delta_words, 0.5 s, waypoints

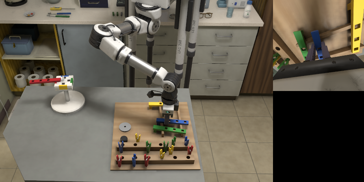R 140 983 958, -1 100 1, 12 -1 99, 20. Base. Camera 1030, 0 64 76, 100 0 0

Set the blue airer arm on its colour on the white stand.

R left 20 up 53 away 8 ccw 5 close 7 B500500500
